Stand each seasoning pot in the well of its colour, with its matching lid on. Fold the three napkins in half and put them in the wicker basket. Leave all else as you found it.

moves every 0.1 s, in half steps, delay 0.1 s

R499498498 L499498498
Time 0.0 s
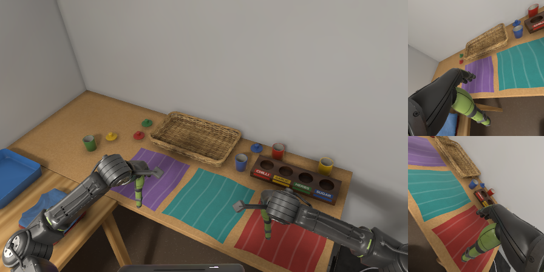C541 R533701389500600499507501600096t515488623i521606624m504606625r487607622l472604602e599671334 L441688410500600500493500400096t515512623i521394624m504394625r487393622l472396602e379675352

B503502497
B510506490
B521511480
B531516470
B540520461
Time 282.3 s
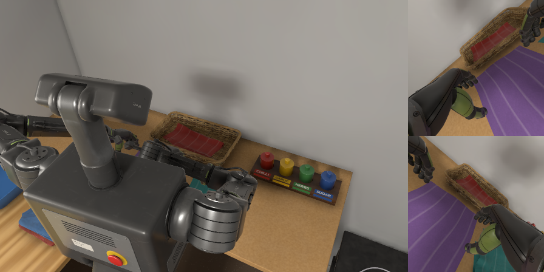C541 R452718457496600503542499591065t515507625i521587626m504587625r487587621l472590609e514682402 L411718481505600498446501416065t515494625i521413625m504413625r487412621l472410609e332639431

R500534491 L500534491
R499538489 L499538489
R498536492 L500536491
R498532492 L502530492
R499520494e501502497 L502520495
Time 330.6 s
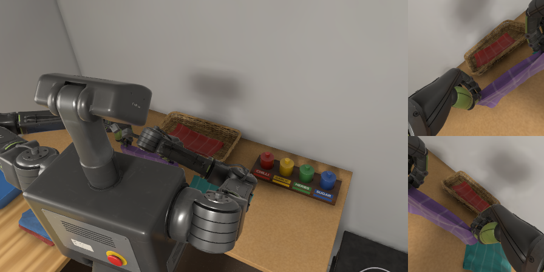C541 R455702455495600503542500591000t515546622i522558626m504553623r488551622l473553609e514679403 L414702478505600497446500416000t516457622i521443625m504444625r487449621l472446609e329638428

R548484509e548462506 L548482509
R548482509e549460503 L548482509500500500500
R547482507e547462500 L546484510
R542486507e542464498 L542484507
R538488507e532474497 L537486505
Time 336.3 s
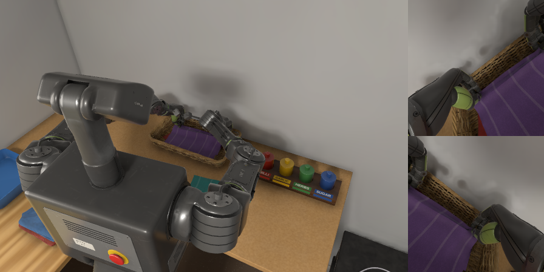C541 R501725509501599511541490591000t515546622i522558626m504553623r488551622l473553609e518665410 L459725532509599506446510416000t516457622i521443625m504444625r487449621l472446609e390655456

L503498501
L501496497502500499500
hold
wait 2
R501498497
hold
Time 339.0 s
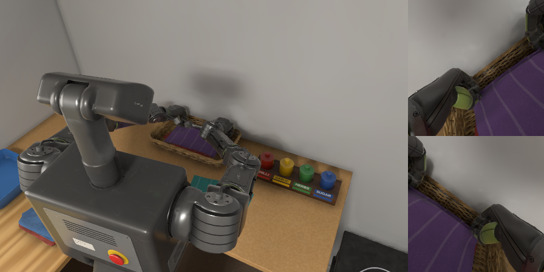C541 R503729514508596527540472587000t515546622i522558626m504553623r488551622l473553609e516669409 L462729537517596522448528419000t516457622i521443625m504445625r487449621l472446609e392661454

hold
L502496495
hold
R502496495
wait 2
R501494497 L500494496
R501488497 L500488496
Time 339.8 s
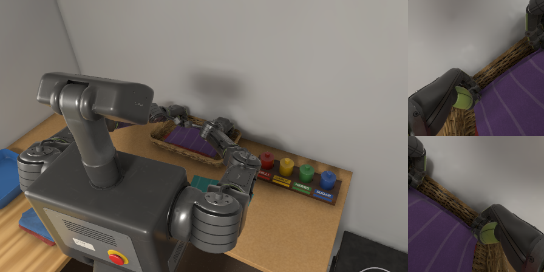C541 R503729514508596527540472587000t515546622i522558626m504553623r488551622l473553609e516669409 L462729537517596522448528419000t516457622i521443625m504445625r487449621l472446609e392661454

R501478497502500499500 L500480496502500499500
R501472497 L502472495
R502468499504500498500 L502466495504500498500
R502464499 L501462497504500498500
R502462499504500498500 L504462498504502498500e495480507
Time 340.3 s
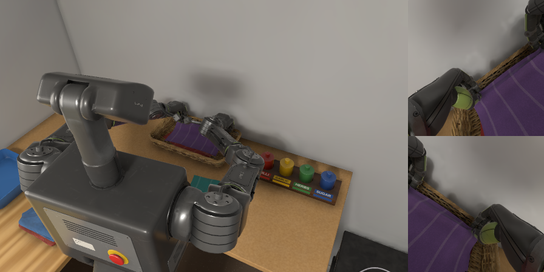C541 R503723514509595529540470587000t515546622i522558626m504553623r488551622l473553609e518668409 L462723537518595524448530420000t516457622i521443625m504445625r487449621l472446609e389659455

R503462501503500496500 L504460500504502498500
R506462503505500497500 L503462501505500497500
R505462504505500497500e507482505 L504462503505500497500
R505464504505500497500 L505462502504500495500
R505462504505500497500 L505462502505500497500
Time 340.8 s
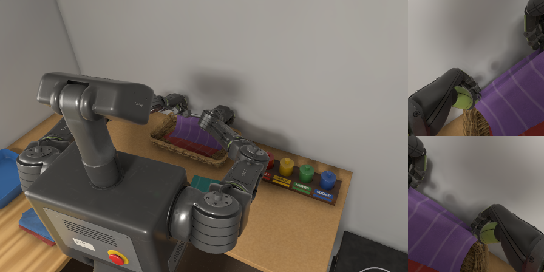C541 R504713516512594532539466586000t515546622i522558626m504553623r488551622l473553609e521664410 L463713539521594527449534421000t516457622i521443625m504445625r487449621l472446609e386655456

R506464503505500497500 L505464502505500497500
R504462503505500497500 L505462504505500497500
R504462503 L504462503504500498500
R505464502504500498500 L504462500504500498500
R505468502504500498500 L504466500504500498500
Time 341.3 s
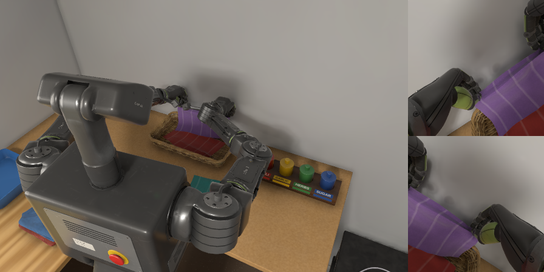C541 R505704518514592536538462584000t515546622i522558626m504553623r488551622l473553609e523661410 L464704541523592531450538423000t516457622i521443625m504445624r487449621l472446609e384653457

R503470501 L504470503
R503478501502500499500 L504476503502500499500t501483493
R504486500 L503484501l500501500
L504490500i500513495
Lr500501500
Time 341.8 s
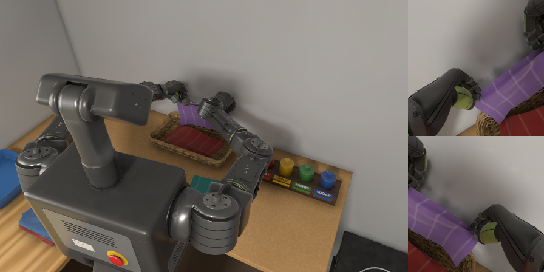C541 R506698519515591537537460584000t515546622i522558626m504552623r488551622l473553609e524659411 L464699541524591533450540423000t516457622i521442625m504447624r487449621l472447609e384651457

Lm500503498
Lm500503498
hold
hold
L502494499i498514495
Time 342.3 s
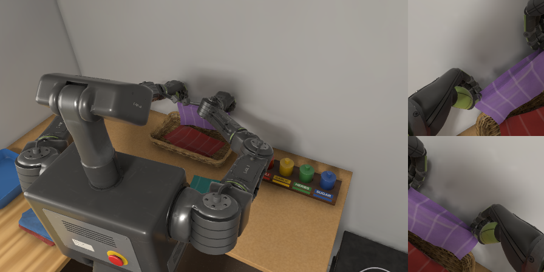C541 R506698519515591538537459583000t515546622i522558626m504551623r488551622l473553609e524659411 L464699541524591533450541423000t517458623i522442625m504447624r487449621l472447609e384651457

hold
hold
Lm500503498
Lt501482492
Ll500501500
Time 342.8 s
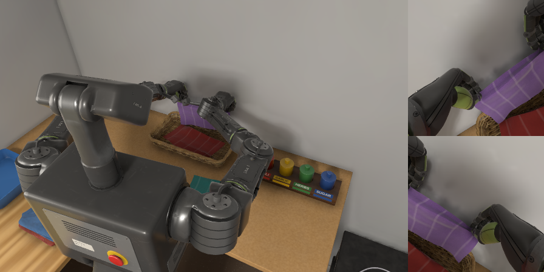C541 R506698519515591538537459583000t515546622i522558626m504551623r488551622l473553609e524659411 L464699541524591533450541423000t516458623i521443626m504447624r487449621l472447609e384651457

hold
hold
L502496499
R504502498 L502500499
R503508496499500503500 L501506497498500501500
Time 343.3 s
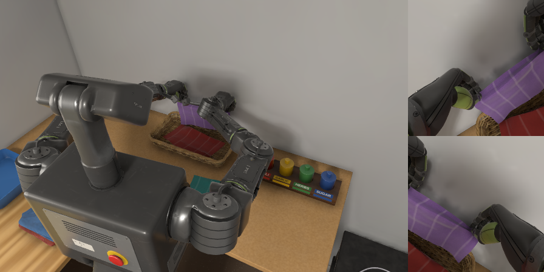C541 R506698519515591538537459583000t515546622i522558626m504551623r488551622l473553609e524659411 L464699541524591533450541424000t516458623i521443626m504447624r487449621l472448609e384651457

R502518495497500504500 L500514496496500502500
R500524491496500505500 L498522492496500505500
R495524487496500505500e498504501 L498524488494500506500
R492518481495500503500 L494520480493500504500
R491512478495500503500 L490514476495500503500
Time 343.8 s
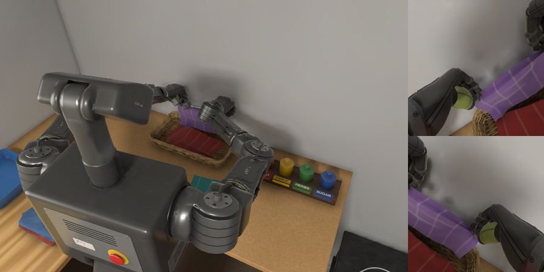C541 R505704517513593535539463584000t515546622i522558626m504553623r488551622l473553609e524660410 L464703540522593530449537422000t516458623i521443626m504446625r487449621l472448609e384652457

R489512474495500503500 L488512473495500503500
R489512474495500503500 L489510472495500503500e488496499
R489512474493500504500 L489510474495500503500
R489510474493500504500 L490510476493500504500
R490508476495500503500 L490512476493500504500
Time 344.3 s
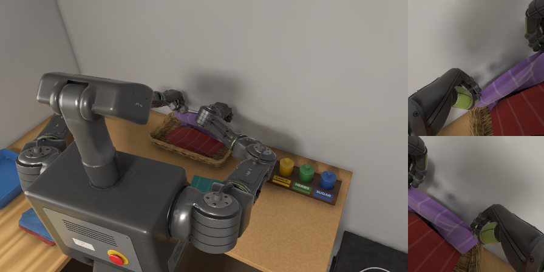C541 R502708511510595530540469586000t515546622i522558626m504553623r488551622l473553609e526662408 L460707534520595525448532420000t516458623i521443626m504446625r487449621l472448609e379652456

R491508480495500503500 L491508478495500503500
R495506482 L494504480
R498504488498500501500 L495502487498500501500
R498500492 L498500492
hold
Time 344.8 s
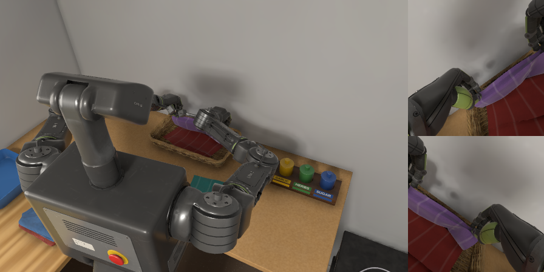C541 R500710507509596527540472587000t515546622i522558626m504553623r488551622l473553609e527664407 L458710529518596521448528419000t516458623i521443626m504446625r487449621l472448609e376652455

hold
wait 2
R500498496 L500498496499500503500
R498498492499500503500 L498498492
R495502487496500502500 L495500487498500501500
R495502482496500502500 L492502481496500502500
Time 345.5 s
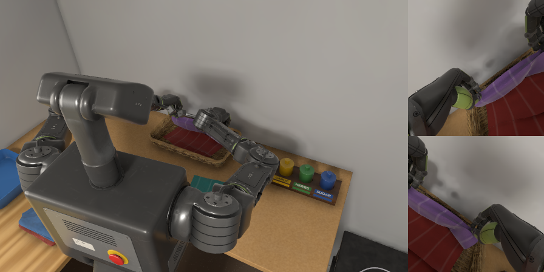C541 R499710506508596526540473588000t515547622i522558626m504553623r488551622l473553609e528664407 L457710529517596521448527419000t516458623i521443626m504446625r487449621l472448609e376652455

R491504480496500502500 L491504478495500503500
R491504478495500503500 L490506476495500503500
R490508476495500503500 L490508476495500503500
R491510478495500503500 L490510476496500505500
R491512478495500503500e502502499 L491510478
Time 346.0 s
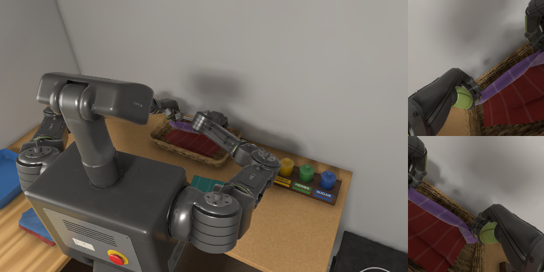C541 R496712501506597522541478589000t515547622i522558626m504553623r488551622l473553609e529666405 L454712523515598516447522418000t516458623i521443626m504446625r487449621l472448609e372652454

R491510480495500503500 L491512478496500502500
R492510481 L491512480495500503500
R493510483496500502500 L493510483495502503500
R495506487 L496506488
R498502492498500501500 L498502492
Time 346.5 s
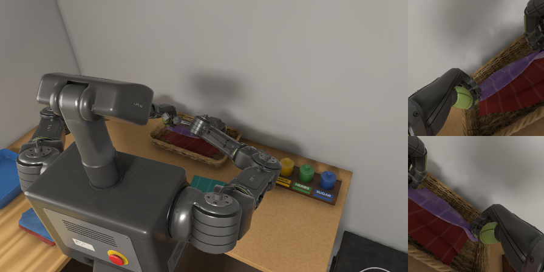C541 R494716496504598518541482589000t515547622i522558626m504553623r488551622l473553609e529667404 L452716519513598512446517418000t516458623i521443626m504445625r487449621l472448609e369653453

hold
hold
R501498497
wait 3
R500500496 L500498496
R499502494499500503500 L499502494498498501500
R497506490497500504500 L497506490496498502500
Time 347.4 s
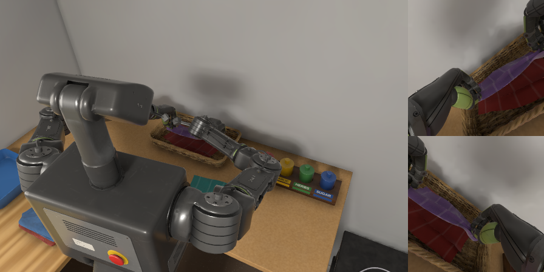C541 R493717495503598517541483590000t515547622i522558626m504553623r488551622l473553609e529668404 L452716518512598512446517417000t516458623i521443626m504445625r487449621l472448609e369653453

R497510486496500502500 L497510486496500502500
R496512484496500502500 L493512483495500503500
R493514483495500503500 L493514483495500503500e504496503
R493516483495500503500 L493516483495500503500
R493516483495500503500 L494516485495500503500
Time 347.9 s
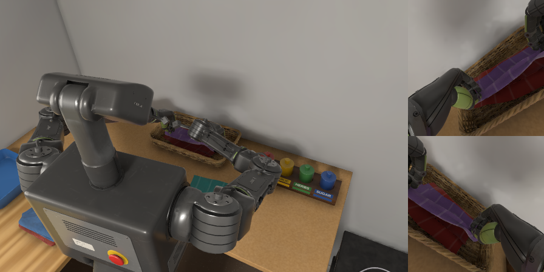C541 R491720492501599513542488590000t515547622i522558626m504553623r488551622l473553609e529669403 L450720515510599508446512417000t516458623i521443626m504445625r487449621l472448609e368653453

R493518483493500504500 L494518485493500504500
R494518485493500504500 L494516485493500504500
R496516488493500504500 L494516485493500504500
R497512490496500505500 L496512488496500505500
R497508490497500504500 L498508492496500502500
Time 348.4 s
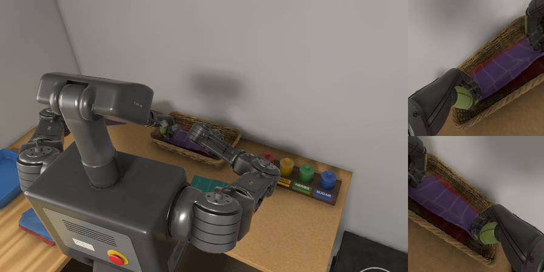C541 R489725489498600507542495591000t515547622i522558626m504553623r488551622l473553609e529671402 L448725511507600502446505416000t516458623i521443626m504445625r487449621l472448609e368654453

R499504494 L499504494496500502500
R500500496498500501500
L501498497
hold
hold
hold
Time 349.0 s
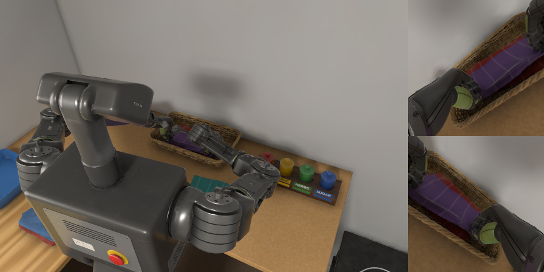C541 R489727488496600505542497591000t515547622i522558626m504553623r488551622l473553609e528672402 L447727511506600500446503416000t516458623i521443626m504445625r487449621l472448609e369654453

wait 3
Rt502512494i498486495m500499500 Lt501484494i499512496l500499500
R502498499t501503498i499492497m500502501r500503500l499503500 L502498499t500493498i500507498m501501499r500497500l500496500
Rt500493502i499498499m500505502r500507500l500506500 Lt499503501i500501499m500498500r500493500l500493500
Rt501489503i500501500m500505502r500507500 Lt499507501i500499499m500497500r500492500
Rt501488503m500504502r500505500l500505500 Lt498508501m500497500l500494500
Rt500492502i500502500m500502501
R502498499t500495500i500504499m500504500r500504500l500505500 L502496499t500505500i500496500m500496500r500496500l500495500
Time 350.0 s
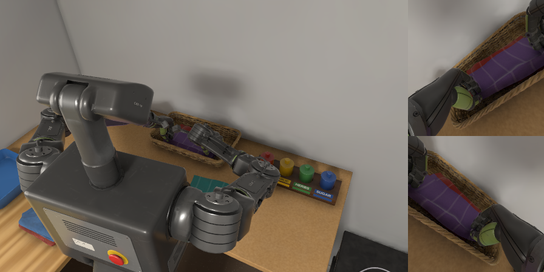C541 R489727488496600505542497591005t515537624i521558626m504558625r488558622l473559609e528672402 L448727511506600500446503416005t515463624i521443625m504442625r487442621l472441609e369654453

R503498501i500503500 Lt500503500
R503496501t500496500i500505500m500506500r500506500l500506500 L503496501t500505500i500494500m500495500r500494500l500494500
R503496501 L504496503l500496500
R503496501t500494500i500506500m500506500r500506500l500506500 L505494502t500506500i500494500m500494500r500494500l500494500
R503496501l500504500 L504494500m500496500
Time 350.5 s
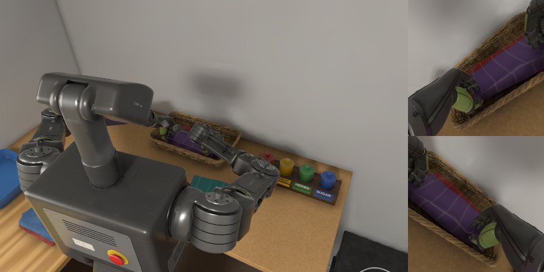C541 R489727489496600505542497591017t515531625i521563625m504564625r488564622l472566609e528672402 L448727512506600500446503416018t515470624i521437625m504437625r487436621l472434609e369654453

R504494503t500495500i500505500m500505500r500505500l500505500 L503494501t500505500i500495500m500495500r500496500l500495500
R504492503m500503500 L503494501
R503492501t500497500i500503500m500503500r500503500l500503500 L503492501t500503500i500497500m500497500r500497500l500497500
R502490499 L503490501
R502486499 L502484499
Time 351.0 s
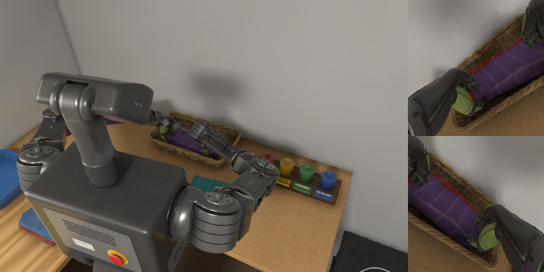C541 R490726490496600505542497591029t515525624i521569625m504570625r488570622l472572609e528671403 L448726513506600500446503416030t514475624i521430625m504430625r487430621l472428609e370654453

R503480496 L501478497
R503472496e506484506 L501472497
R500466496e506480508 L500466496
R499460494 L499460494
R498456492 L498454492
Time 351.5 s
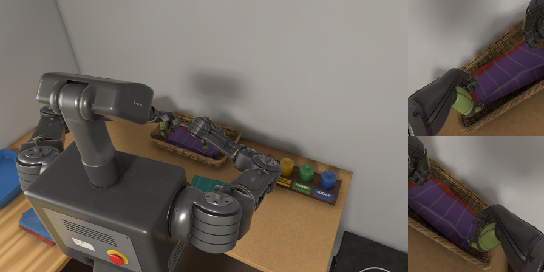C541 R490720490496600505542497591032t515524624i521570625m504571625r487571622l472573609e529668404 L449720513506600500446503416032t514476624i521430625m504430625r487429621l472427609e369651454

R498454492 L500452491
R497456490 L497454490
R497460490 L497462490
R498472492 L500472491
R499482494 L499482494
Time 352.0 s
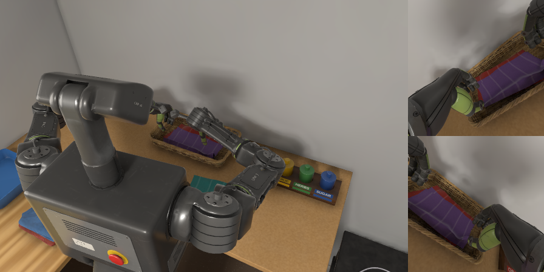C541 R489709488496600505542497591032t515524624i521570625m504571625r487571622l472573609e532664404 L448709511506600500446503416032t514476624i521430625m504429625r487429621l472427609e365646453

L500490496
hold
hold
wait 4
R499498498
hold
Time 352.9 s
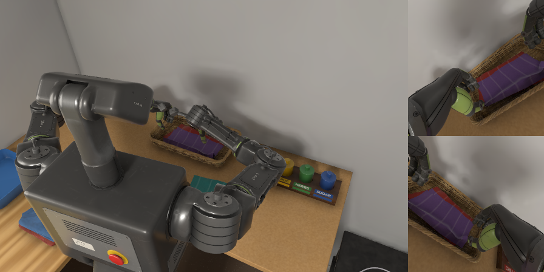C541 R489707488496600505542497591032t515524624i521570625m504571625r487571622l472573609e532664405 L447707511506600500446503416032t514476624i521430625m504429625r487429621l472427609e365645453

hold
hold
R506498490 L504498491
R511498483500502500500 L509498482
R517498468 L514500467e504496503
R523498454t500499500 L521500455
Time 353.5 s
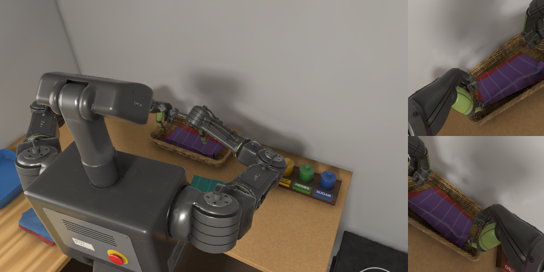C541 R490707486496600505542497591032t515524624i521570625m504571625r487571622l472573609e533664404 L448707509506600500446503416032t514476624i521430625m504429625r487429621l472427609e365646453

R529500444e544502468 L528500442
R531498438 L532502436
R532498437498500501500 L532504433
R534500437i500501500r500501500l500501500 L532504433t501501500m500499500l500499500
R533502435 L531504434498500501500
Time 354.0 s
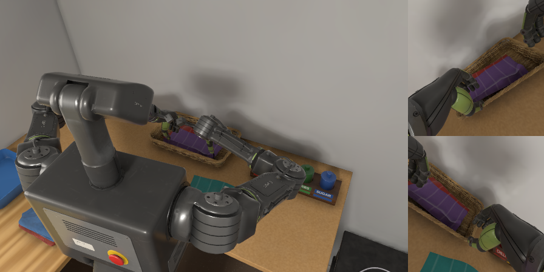C541 R497707472496600505542497590032t515523624i521570625m504571625r487571622l472573609e545665394 L455708494506600500446503416032t514476624i521430625m504429625r487429621l472427609e365647453

R532502436 L531506434
R533508439497500499500 L532510436
R535514443 L535516438
R534524445498500501500 L535524443e535518506
R535530447e534498444 L534528445
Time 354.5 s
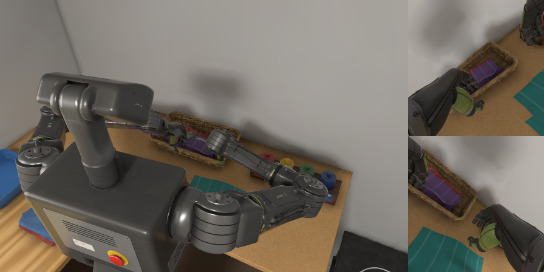C541 R506709455497600504542497590033t515523624i521571625m504571625r487572622l472574609e555667380 L464711477506600499446502416033t515477624i521430625m504429625r487429621l472426609e371651454

R535538450 L533532451
R535540454 L533536451498500501500
R533544455 L532538454
R532542458498500501500 L531536456
R529540460 L529534460
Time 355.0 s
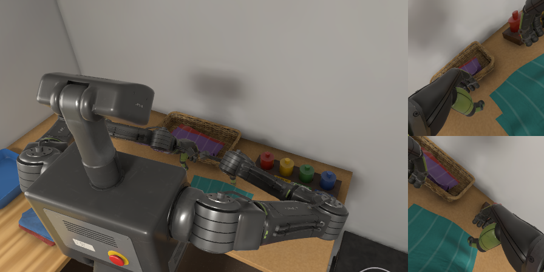C541 R516719442496600504543498590033t515523624i521571625m504571625r487572622l472574609e563667365 L473720463505600498446501416033t515477624i521430625m504429625r487429621l472426609e381659454

R524534465 L524530465
R516522475 L515520474
R510512485 L509510484
R503504494 L502504492
R499500498
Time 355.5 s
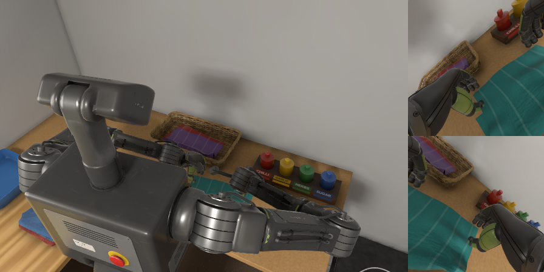C541 R522728435496600503543499591033t515523624i521571625m504571625r487572622l472574609e566667355 L479727455505600498446501416033t515477624i521430625m504429625r487429621l472426609e389665452

hold
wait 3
R496496500 L496498502
hold
hold
L497498499
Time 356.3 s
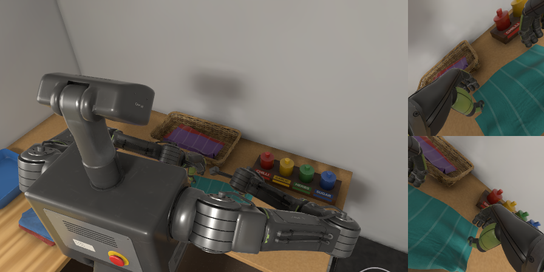C541 R522728435496600503543499590033t515523624i521571625m504571625r487572622l472574609e565667355 L479728455505600498446501416033t515477624i521430625m504429625r487429621l472426609e389666452

hold
R497500499
R497506499 L498506496
R495512498498500501500 L499514494
R495514498496500502500 L501516493
R495514498 L499514494e506504499
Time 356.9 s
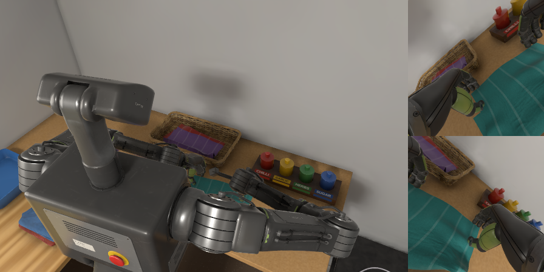C541 R521730435495600502543500590033t515523624i521571625m504571625r487572622l472574609e565668355 L479730455505600498446501416033t515477624i521430625m504429625r487429621l472426609e389667452

R497510499498500501500 L498510496
R499506498 L497506499
hold
hold
R497498499
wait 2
R499502498 L499500498
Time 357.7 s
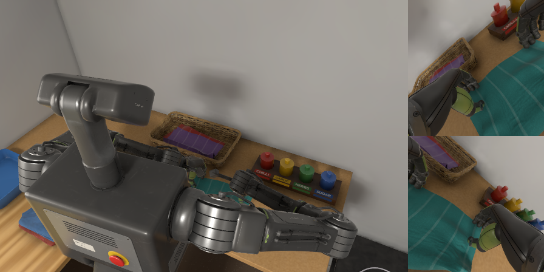C541 R521732435494600501543501590033t515523624i521571625m504571625r487572622l472574609e564669356 L479732454505600498446501416033t515477624i521430625m504429625r487429621l472426609e389668451

R497504499 L499504498
R497504499 L499504498
R497504499 L497504499
R499506498m500501500 L497506499t500498500r500505500l500505500
Lt500493499i500502500m500501500
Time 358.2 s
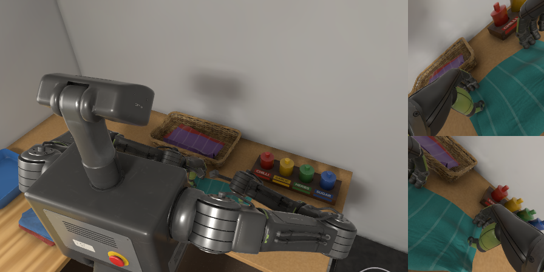C541 R521733435495600501543501590033t515523624i521571625m504570625r487572622l472574609e564670356 L479733454505600499446502416033t515477624i521430625m504429625r487429621l472426609e389668451

Rt501500500m500501501 Lt500491499i500504500m500502500
R497506499m500501501
Lm500503500r500501500l500502500
L496504497t500497500r500502500l500503500
Rm500502501 Lt500499500
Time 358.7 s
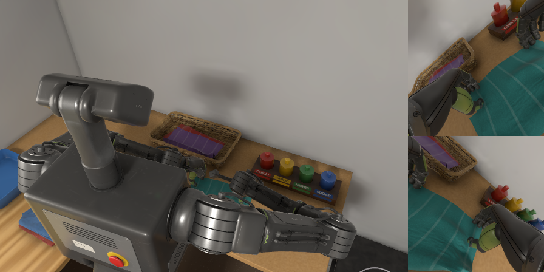C541 R521733435495600501543501590033t515522624i521571625m504570625r487572622l472574609e564670356 L480733455505600499446502416026t515472623i521433625m504430625r487434621l472431609e389668451

Lr500502500
Lt500502500m500502500l501501500
Rm500503501 Li500499500
Rm500502501r500496500l500496500 Lt500501500
Rt501508499i500496499m500499500r500494500l500494500 Lt501495499i500503500m500504500
R497504495t502516496i499492498m500497499 L495506496t501487497i500507498m500506499
Rt502523494i499488498m500495499 Lt502482494i500510497m500507498
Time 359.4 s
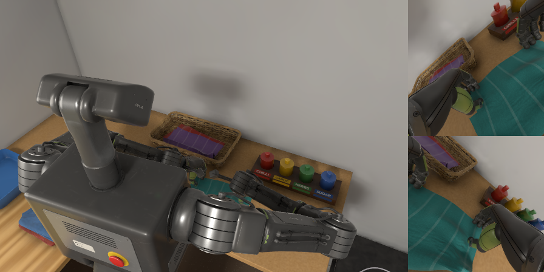C541 R521733435495600501543501590033t514522624i521571625m504570625r487570622l472572609e564670356 L480733455505600499446502416024t515471623i521433625m504430625r487436621l473434609e389668451

R496504493t502519495i500491498m500494499r500498500l500498500 Lt501484495i500508498m500508499r500502500l500501500
Ri500493499m500493499r500497500l500498500 Li500505499m500507499l500502500
R494504492t500506499i500495499m500492499r500496500l500496500 L494504492i500503499m500506499r500503500l500503500
Rr500496500l500496500 L494506492i500504499m500506499r500503500l500503500
R494504494i500496499r500496500l500496500 Lt500498500l500503500
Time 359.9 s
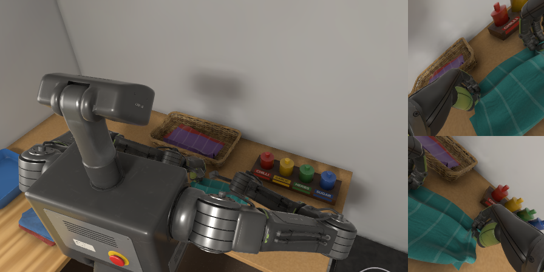C541 R521733434495600502543501591002t517545619i521559623m504565624r487564622l472566609e564670355 L480733455505600499446502416000t517453618i521442623m504436624r487438621l473436609e389668451

R496504493t500502500m500495500r500496500l501496500 Lm500505500r500502500
R495506491t500501500i500496499 L494506494t500497499l500502500
R495506491 Li499504499m501506499r500502500
R494506489t500505498i500494499m500494499r500499500l500498500 Lt501496499i499505499l500502500
R494508489t500507497i500493498r500499500 Lt501495499
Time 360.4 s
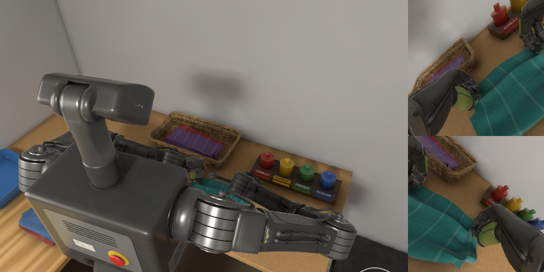C541 R521733434495600502542500591001t517545620i521558623m504563624r487559622l473561609e564670355 L480733455506600499446502416000t516453619i521443623m504437624r487441621l473440609e389668451

R494508489m501493499 Lt501494498i500506498m500505499r500501500
R494506489t500508497i499493498r500498500l500499500 Lt501493497i500507498m500505499r500502500l500501500
Rt500509497 L495506491t501494498l500501500
R495508491i499492497m500493498l500499500 Lt501495498i500506498m500505500
R495508491i500492497r500499500l500499500 Lt501496499i500506498r500501500l500501500
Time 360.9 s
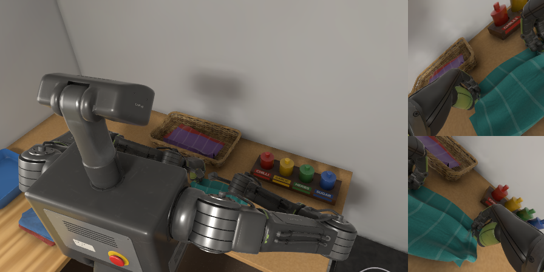C541 R520733433495600502542500591000t517545620i520558624m504562624r487557622l473559609e564670355 L479733455505600499446502416000t516452619i521443624m505442623r487444621l473442609e389668451

Rt500507498i500492498m500493499r500498500l500498500 Lt500499500i500505499r500502500l500502500
Rt500505498i500493498m500494499 L497508495t500503502i500503500m500500501
Rt500503499i500494498 Lt500505502i500502500
Rt499501499i500495498r500499500l500499500 Lt500506502i500501500r500501500l500501500
Rt499499500i500497499m500495499 Lt500505502l500501500
Rt499498501i500498500 Lt500505502i500500501m500499501
